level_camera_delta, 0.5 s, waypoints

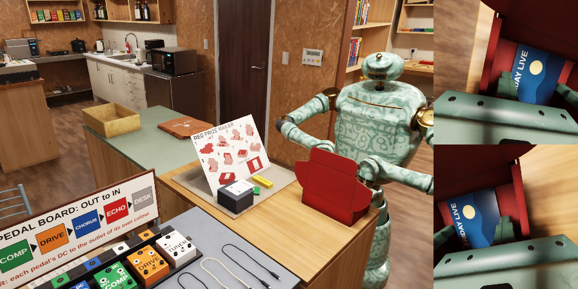R 447 790 1152, -10 95 -29, -66 15 73, 0. L 544 790 1041, -29 95 -9, -67 -14 73, 0. Base. Camera 814, -1 42 91, 100 2 0

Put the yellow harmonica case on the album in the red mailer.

R498419506501500501500 L514415488497500500500 B500500500
